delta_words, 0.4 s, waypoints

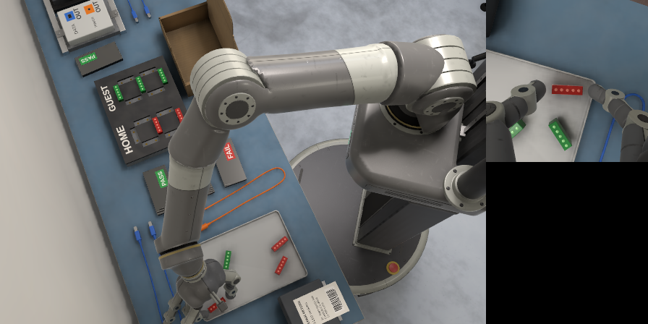R -67 1309 62, 24 91 -34, -80 -2 -60, 55, tips 0 -40 176, 30 125 157, 0 38 178, -30 125 157. Camera 1365, 0 95 31, 100 0 0

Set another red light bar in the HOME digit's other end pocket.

R down 24 cw 1 tipleft 1 open 1t500500500i500500500m500500500r500500500
